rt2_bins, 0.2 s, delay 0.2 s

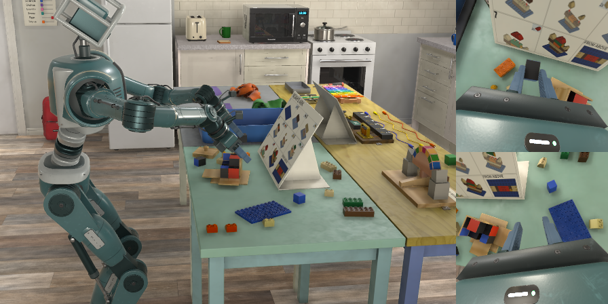R 530 -290 160, 66 13 -74, 19 -98 -1, 42. L 599 63 134, 65 -3 -76, -5 -100 0, 28. Base. Camera 82 -2049 797, 21 92 -32, 98 -22 1

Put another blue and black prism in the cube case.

0 128 128 128 128 128 128 157 108 96 127 128 128 113 203 128 128 128
